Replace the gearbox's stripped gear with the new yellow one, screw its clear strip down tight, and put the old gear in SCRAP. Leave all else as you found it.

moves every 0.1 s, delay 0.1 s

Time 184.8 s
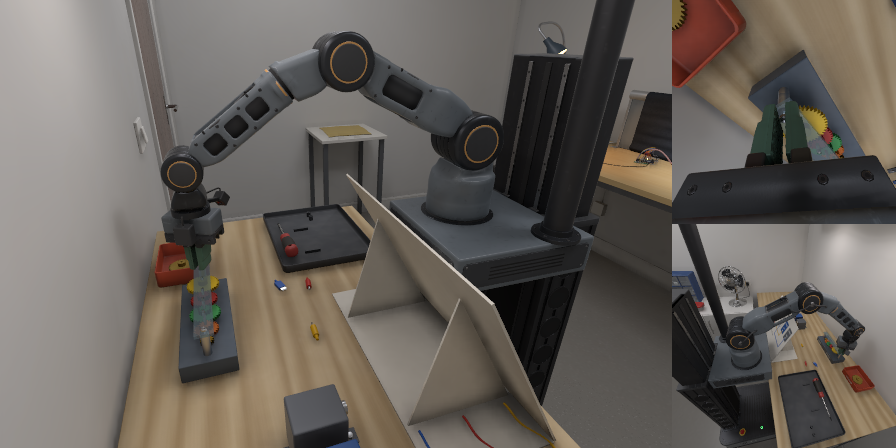C525 R432601421500600500597500478008e502509440

R500500500500558500500
R500500500500558500500
R500500500500558500500
R500500500501559500500
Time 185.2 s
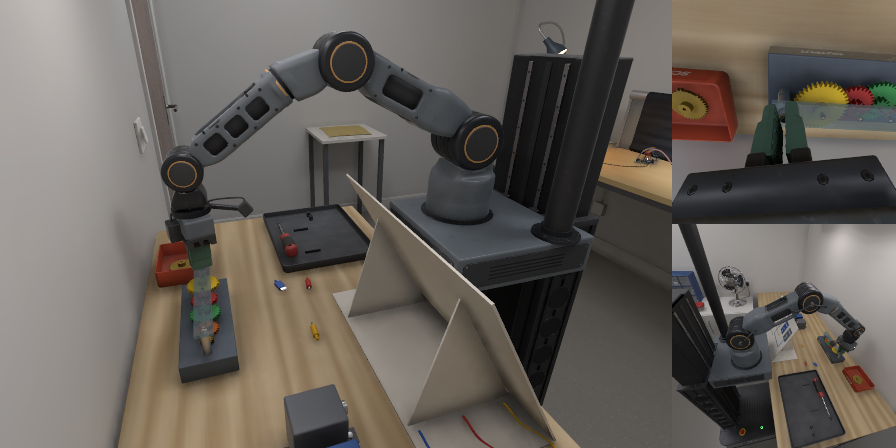C525 R432601421500600500544500410008e503509440

R500500500501557500500
R500501500500557500500
R500501500500558500500
R500501500500558500500
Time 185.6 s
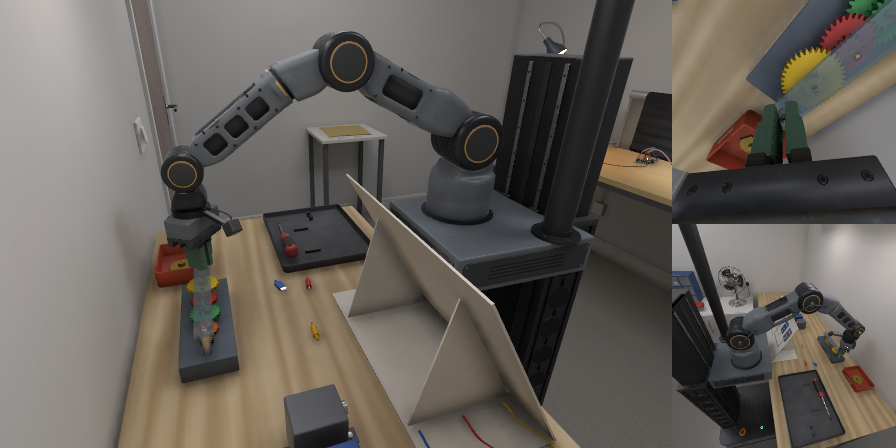C525 R432601421500600500449500414008e502509440

R500501500501558500500
R500501500501558500500
R500501500500558500500
R500501500500557500500
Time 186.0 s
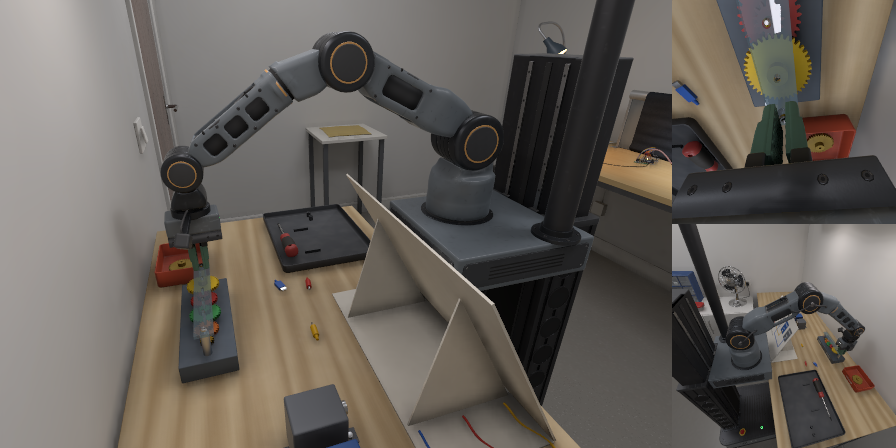C525 R432601421500600500403500475008e502509440

R500501500500558500500
R500501500500559500500
R500501500501558500500
R500501500501554500500
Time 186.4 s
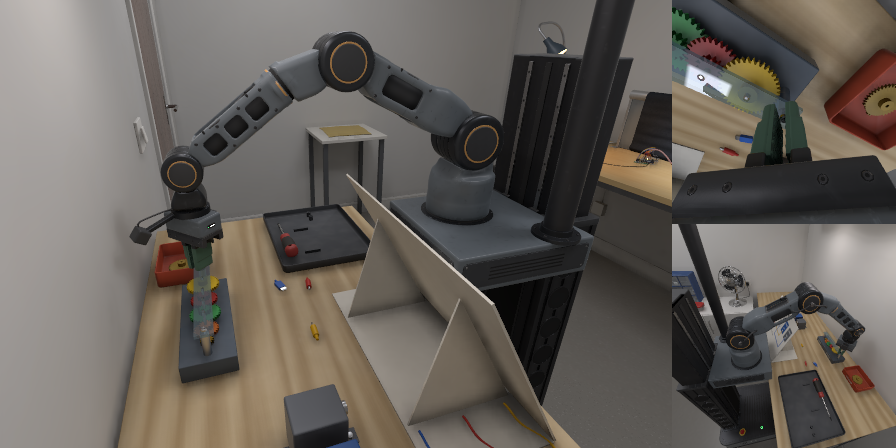C525 R432601421500600500419500559008e502509440

R500501500500534500500
hold
R500501500500501500500
hold
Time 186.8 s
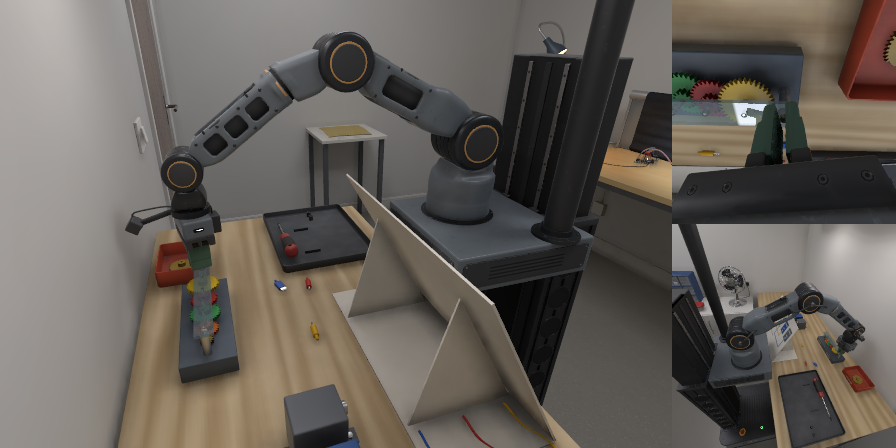C525 R432601421500600500449500586008e502509440

R500501500500499500508
hold
R500501500500494500500
R500500500500474500500
R500499500500453500500
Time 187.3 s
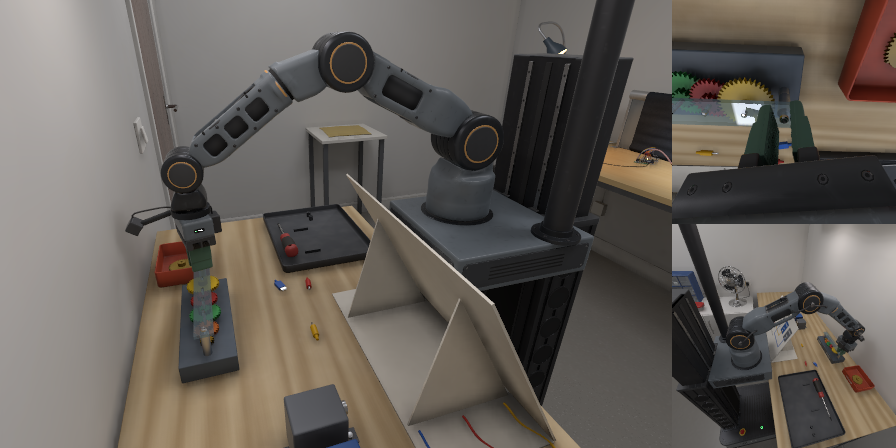C525 R432601421500600500446500584016e502509440

R500499500500443500500
R500500500499442500500
R500500500499442500500
R500500501500442500500
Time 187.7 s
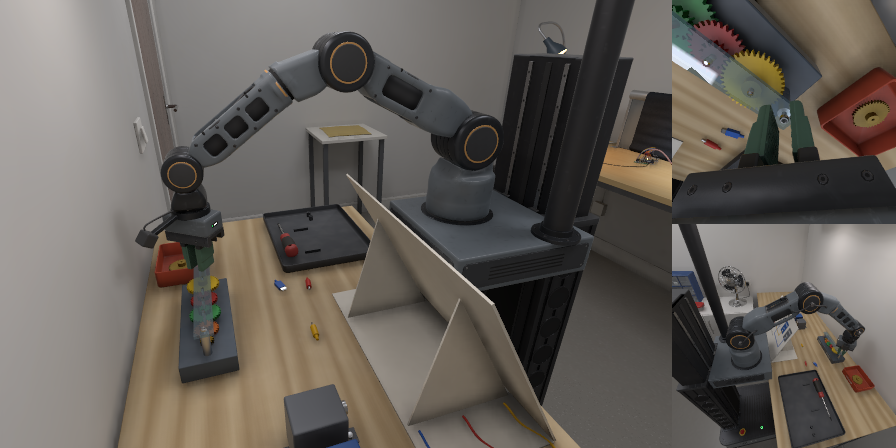C525 R432601421500600500401500511016e502509440

R500499500500442500500
R500500500499442500500
R500500500499442500500
R500500500500443500500
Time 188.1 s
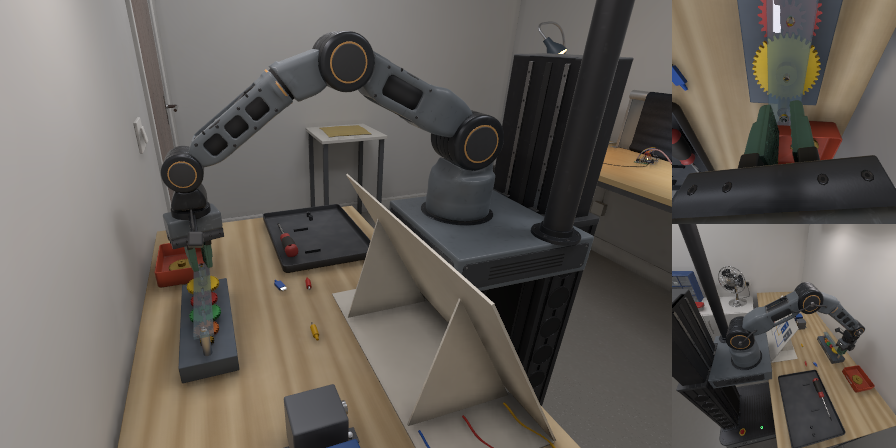C525 R432601421500600500429500429016e502509440

R500499500500443500500
R500500500500442500500
R500500500500442500500
R500500500500442500500
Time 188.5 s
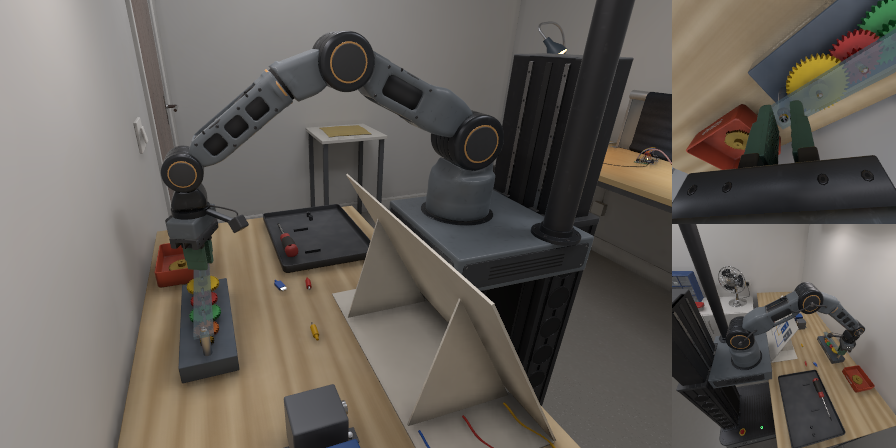C525 R432601421500600500498500400016e502509440

R500500500500442500500
R500500500500443500500
R500500500499442500500
R500500500499442500500
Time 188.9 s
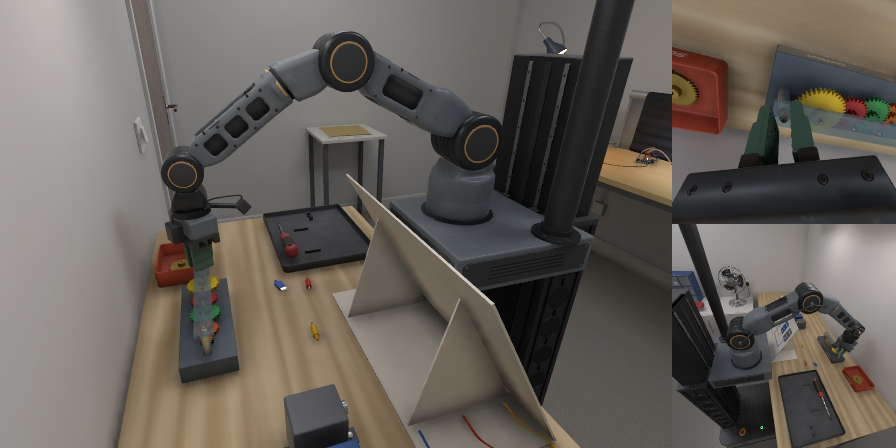C525 R432601421500600500576500435016e503509440

R500499501500443500500
R500499500500442500500
R500500500500442500500
R500500500500442500500
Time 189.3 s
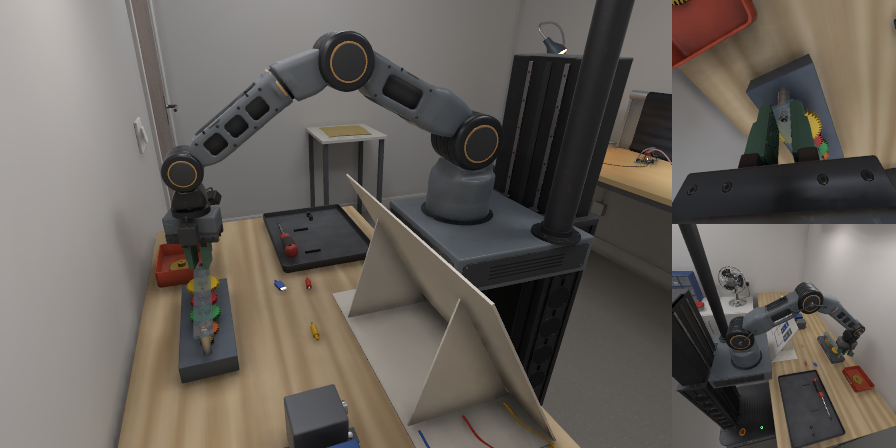C525 R432601421500600500598500518016e503509440

R500500500500442500500
R500500500499442500500
R500500500499442500500
R500500500500446500500
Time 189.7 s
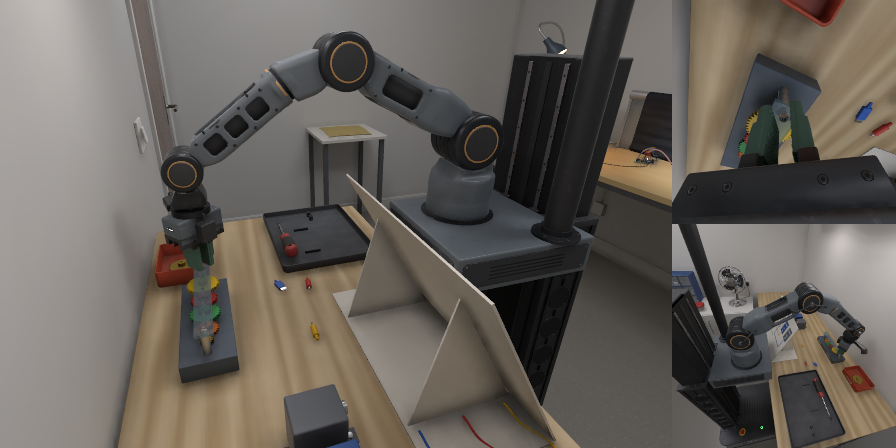C525 R432601421500600500549500587016e502509440

R500500500500467500500
hold
hold
R500500500500500500500
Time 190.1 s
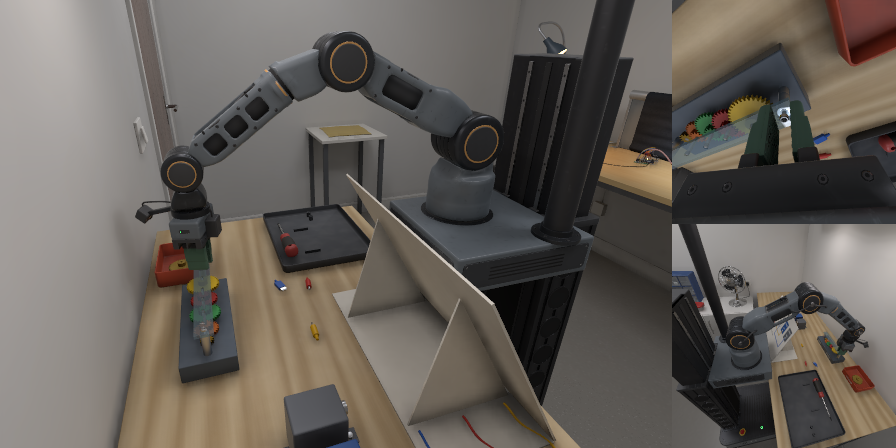C525 R432601421500600500499500600016e502509440

hold
R500500500500500500491
R500500500500501500500
R500500500500505500500
R500500500500525500500
R500500500500547500500
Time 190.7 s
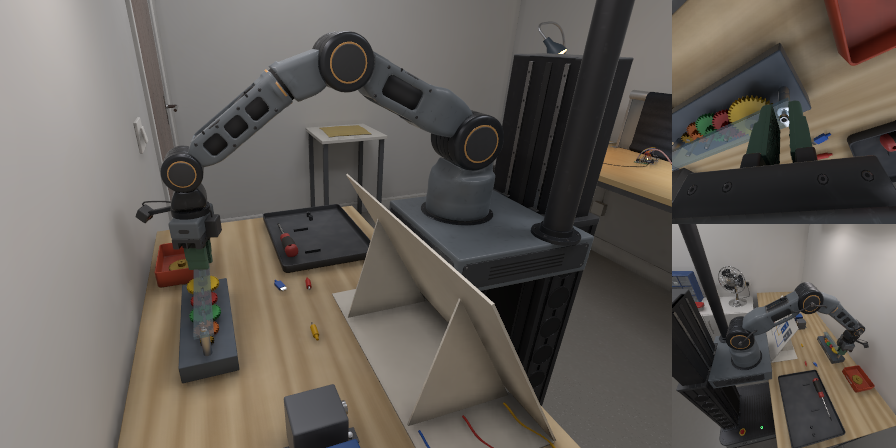C525 R432601421500600500502500600009e502509440

R500500500501556500500
R500500500501558500497
R500500500500559500500
R500500500500558500500
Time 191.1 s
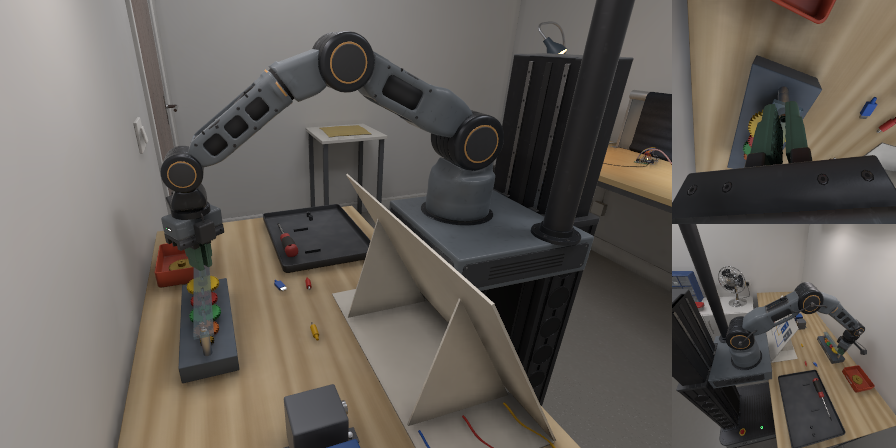C525 R432601421500600500579500561008e502509440

R500500500501558500500
R500500500501558500500
R500500500500558500500
R500500500500557500500
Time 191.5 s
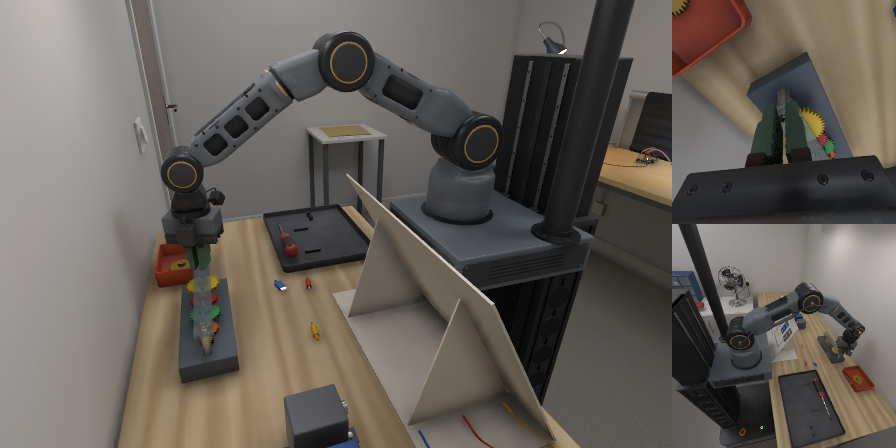C525 R432601421500600500597500477008e502509440

R500500500500557500500
R500500500500558500500
R500500500500558500500
R500500500501558500500
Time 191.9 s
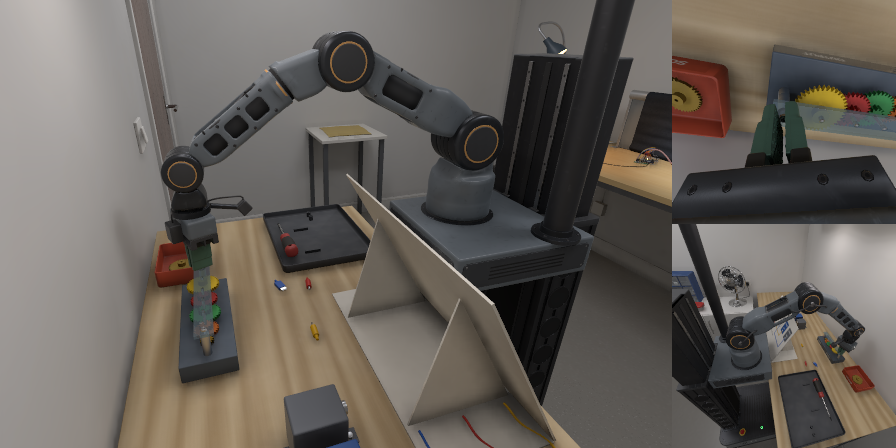C525 R432601421500600500554500416008e502509440

R500500500501558500500
R500500500500558500500
R500500500500558500500
R500500500500558500500
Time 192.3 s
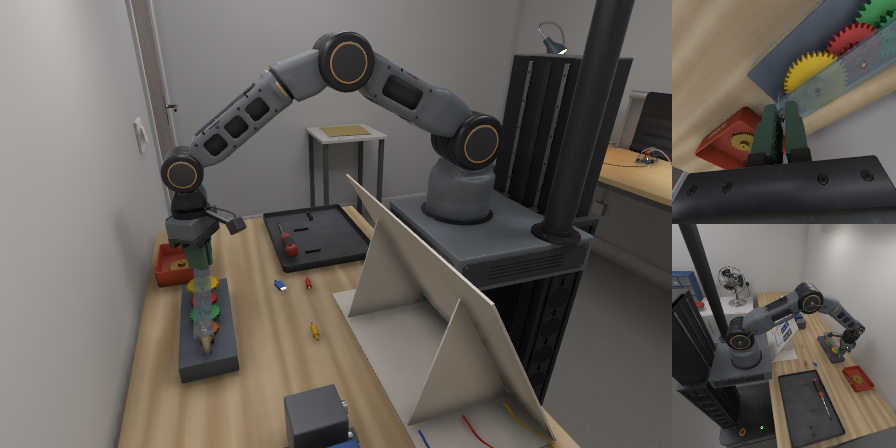C525 R432601421500600500469500405008e502509440

R500500500500558500500
R500500500500558500500
R500500500500557500500
R500500500501558500500
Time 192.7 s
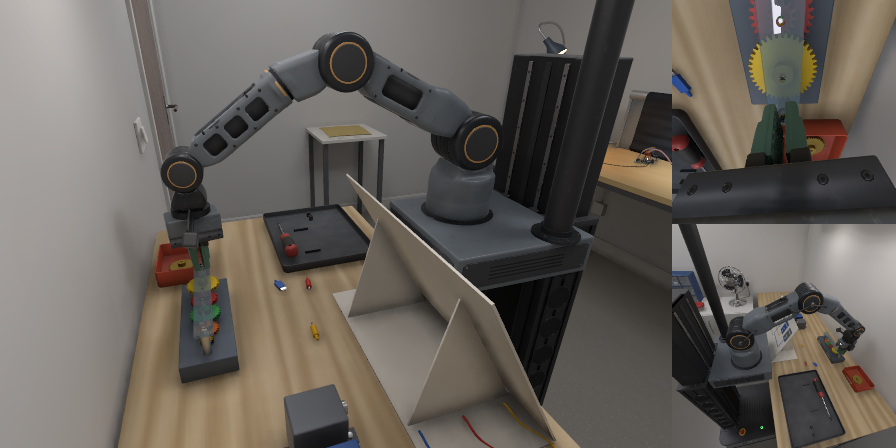C525 R432601421500600500403500475008e502509440

R500500500501558500500
R500500500500558500500
R500500500500557500500
R500500500501553500500
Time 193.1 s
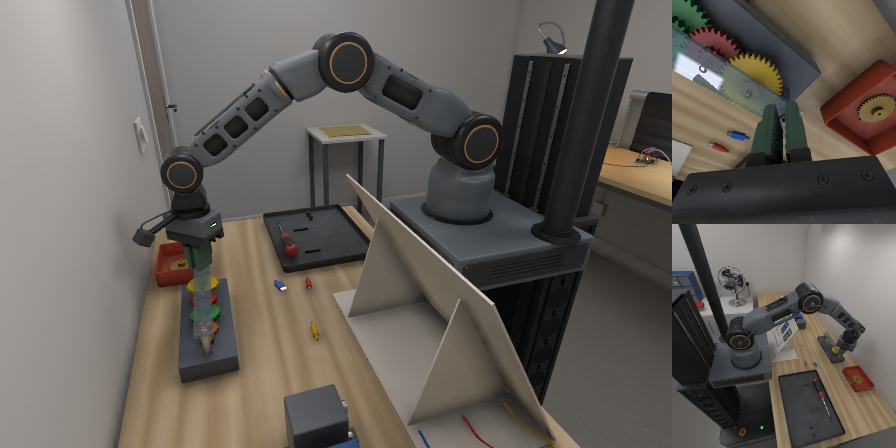C525 R432601421500600500413500550008e502509440

R500500500501534500500
R500500500500512500500
hold
hold
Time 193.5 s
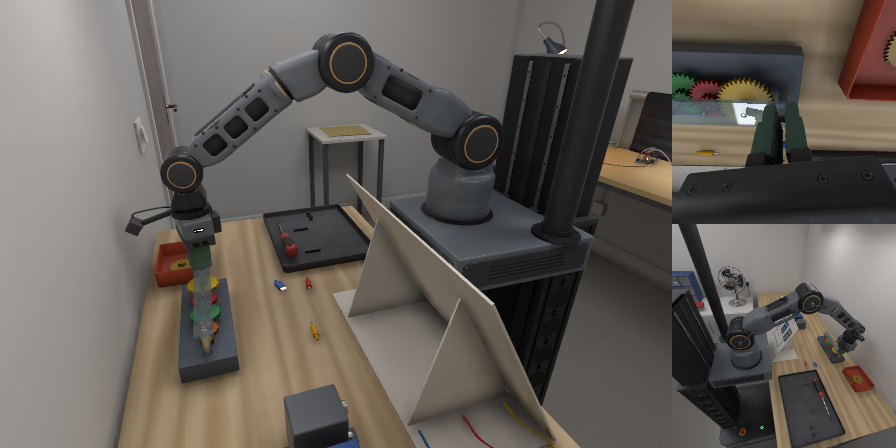C525 R432601421500600500449500586008e502509440

R500500500500499500508
R500500500500495500500
R500500500500475500500
R500500500500453500500
R500500500499444500500
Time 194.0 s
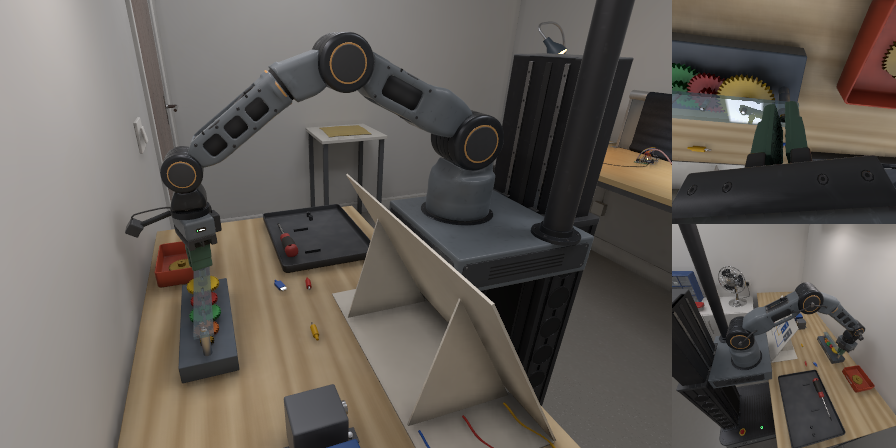C525 R432601421500600500435500576008e502509440

R500500500499442500500
R500500501499442500500
R500500500500442500500
R500500500500442500500
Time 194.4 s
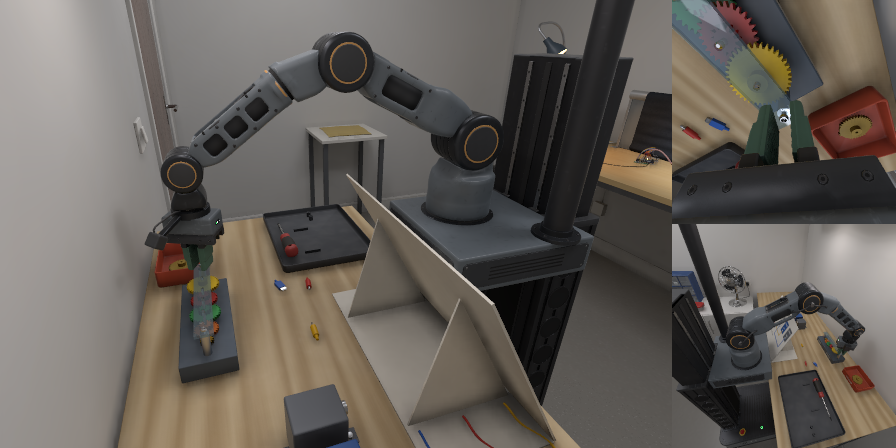C525 R432601421500600500400500500016e502509440

R500500500499443500500
R500500500499443500500
R500500500500442500500
R500500500500441500500
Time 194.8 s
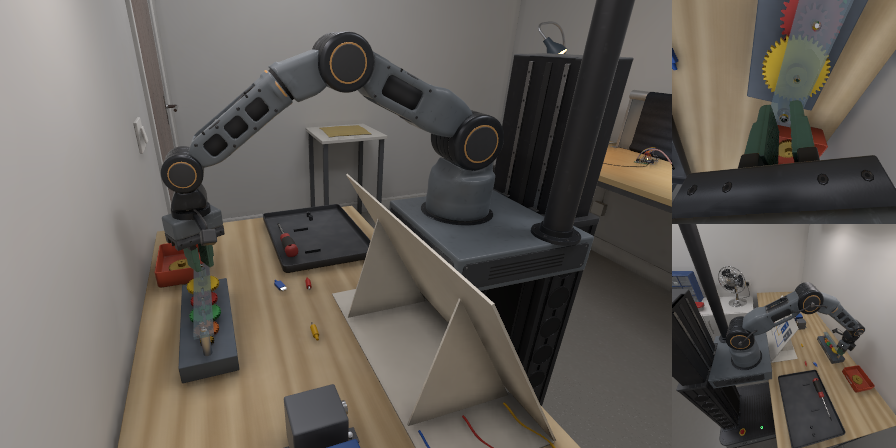C525 R432601421500600500436500423016e502509440

R500500500499442500500
R500500500499443500500
R500499500500443500500
R500499500500442500500
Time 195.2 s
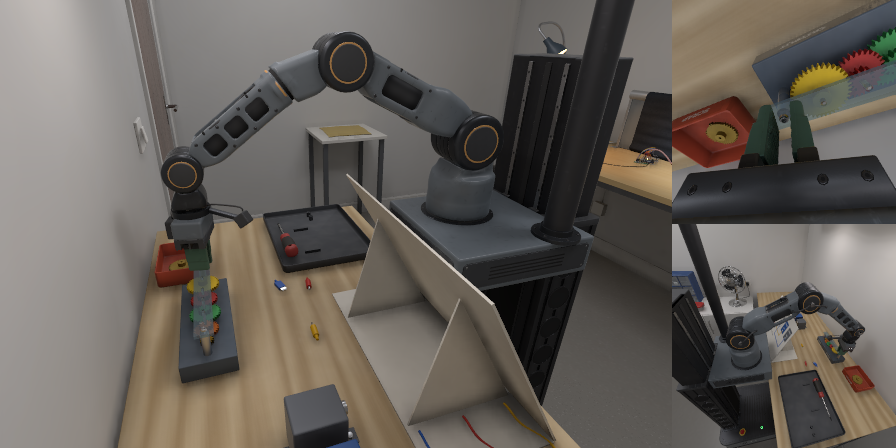C525 R432601421500600499520500402016e502509440

R500500500500442500500
R500500500500443500500
R500500500500442500500
R500500500499442500500
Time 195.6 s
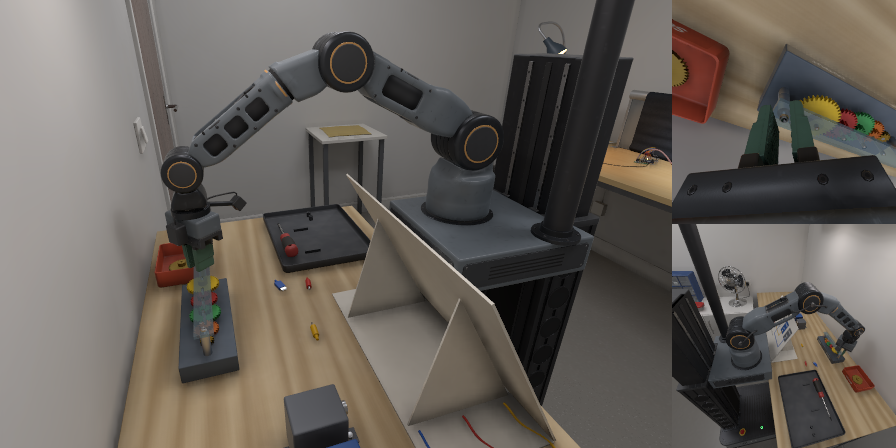C525 R432601421500600500589500454016e502509440

R500500500499442500500
R500500501500442500500
R500500500500442500500
R500500500500443500500
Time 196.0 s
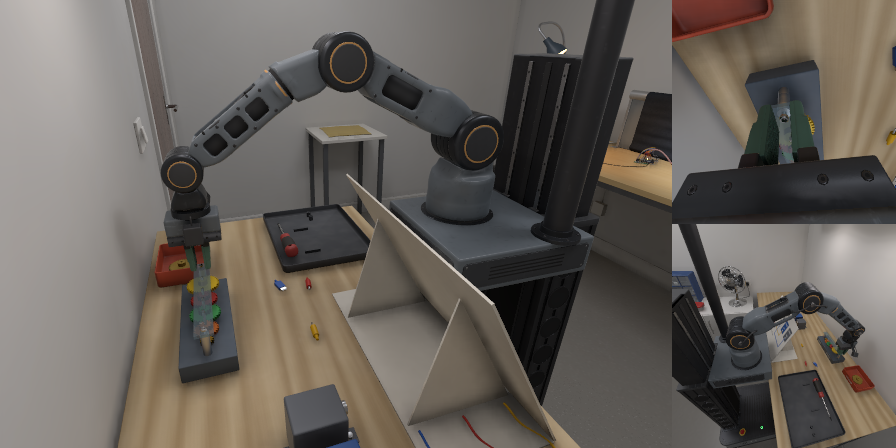C525 R432601421500600500587500549016e502509440

R500500500499442500500
R500500500499442500500
R500500500500447500500
R500500500500467500500
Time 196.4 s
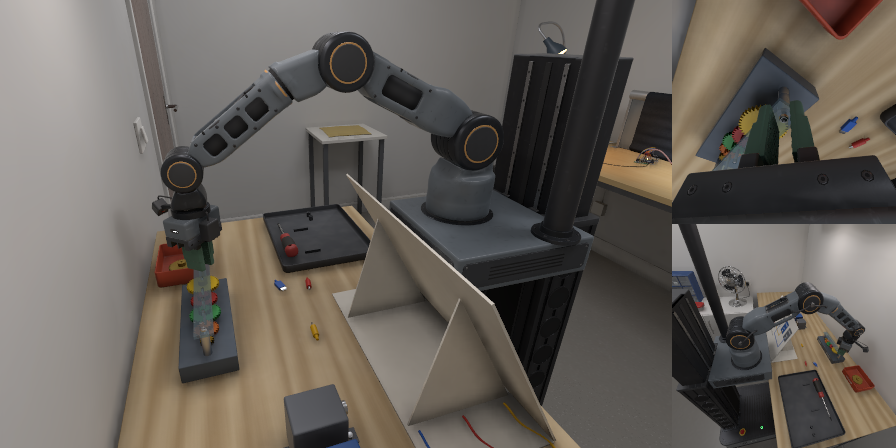C525 R432601421500600500528500596016e502509440

hold
hold
R500500500500500500500
hold
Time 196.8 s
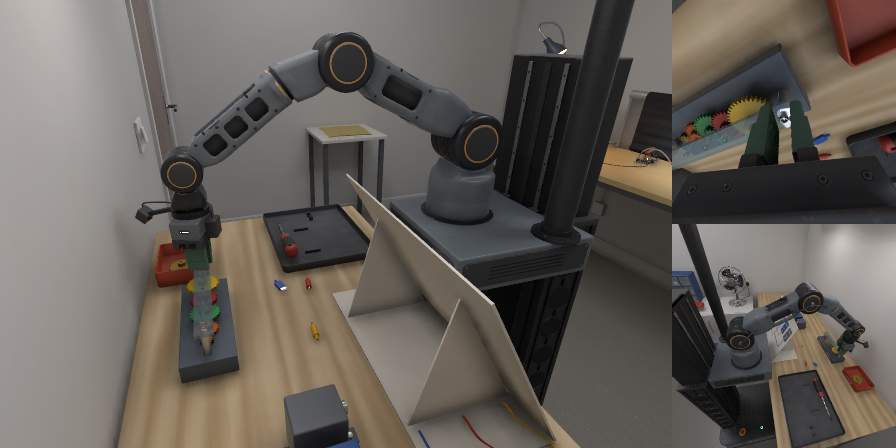C525 R432601421500600500499500600016e502509440

R500500500500500500491
R500500500500501500500
R500500500500505500500
R500500500500525500500
R500500500500547500500
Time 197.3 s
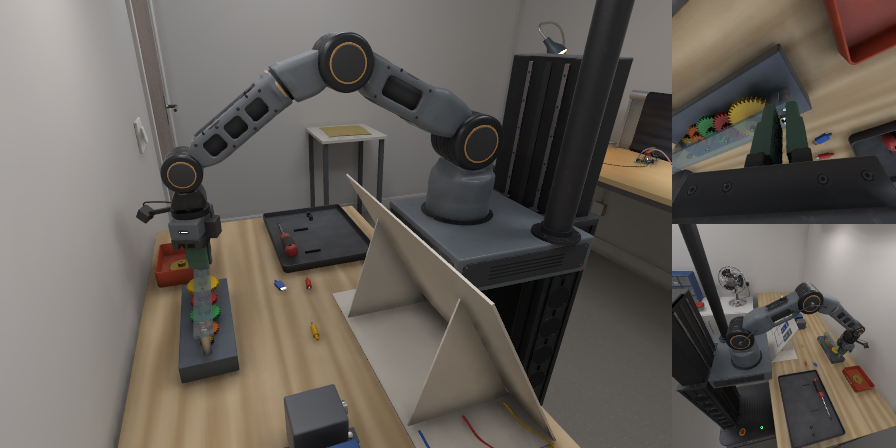C525 R432601421500600500507500600008e502509440

R500500500500557500500
R500500500501557500497
R500500500501557500500
R500500500501559500500
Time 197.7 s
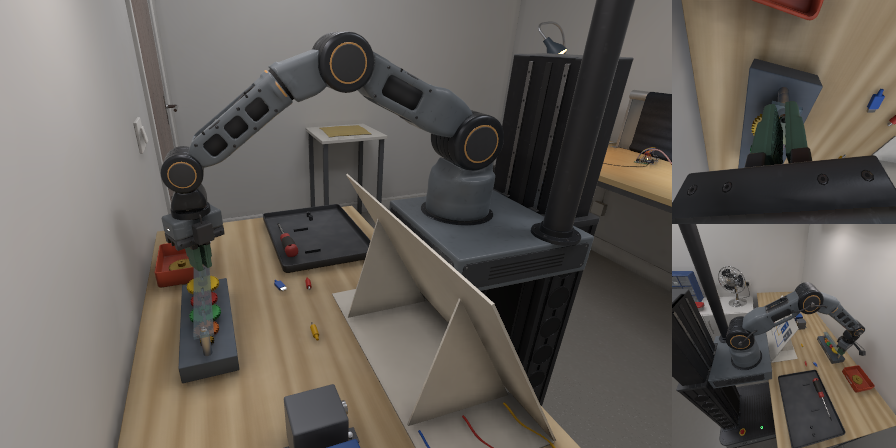C525 R432601421500600500579500561008e502509440

R500500500500559500500
R500500500500558500500
R500500500500557500500
R500500500501558500500
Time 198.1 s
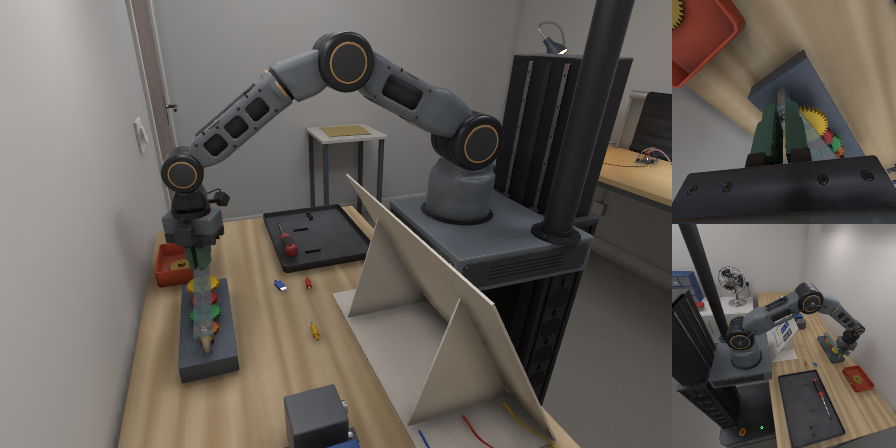C525 R432601421500600500597500477008e502509440

R500500500501558500500
R500500500500559500500
R500500500500557500500
R500500500500557500500
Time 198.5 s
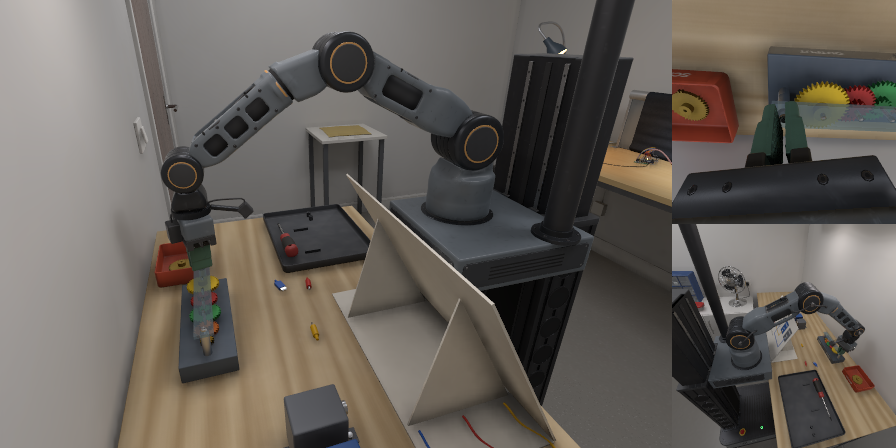C525 R432601421500600500534500406008e502509440

R500500500500558500500
R500500500500558500500
R500500500500557500500
R500500500501558500500
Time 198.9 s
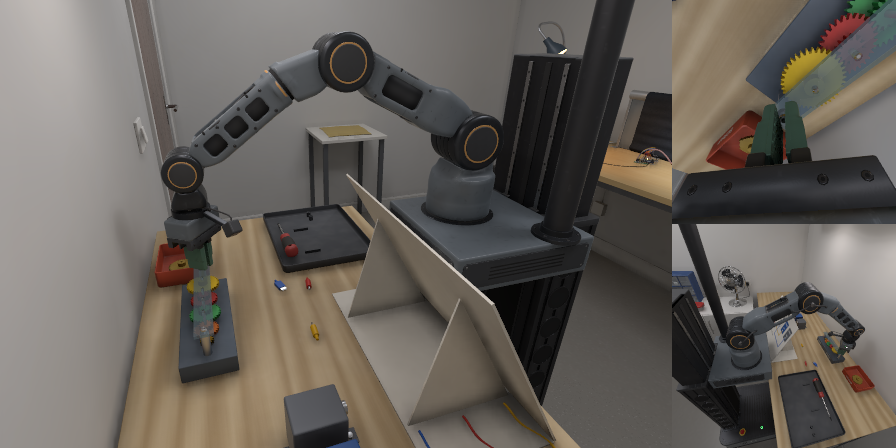C525 R432601421500600500459500409008e502509440

R500500500501558500500
R500500500500558500500
R500500500500557500500
R500500500500558500500
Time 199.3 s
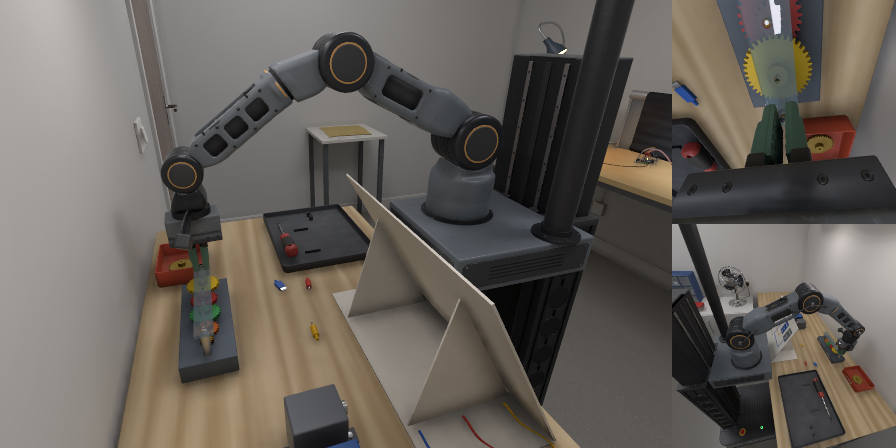C525 R432601421500600500403500474008e502509440

R500500500500558500500
R500500500501558500500
R500500500501557500500
R500501500500554500500
